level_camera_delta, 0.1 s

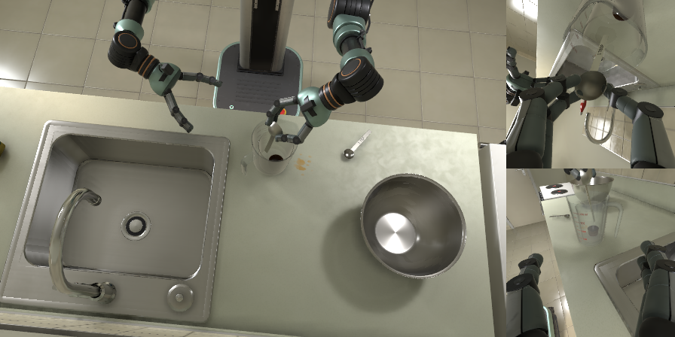R -97 983 510, 82 34 -46, -49 0 -87, 126, tips 0 -75 145, 12 74 146, -12 73 147. L 91 911 413, -68 72 -15, 39 18 -90, 26, tips 0 24 145, 12 -21 146, -12 -18 146. Camera 1284, 4 95 32, 100 -4 0

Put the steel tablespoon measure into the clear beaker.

R500500500t500500500i500500500m500500500 L497536499501500499485t500494499i500508497m500503500
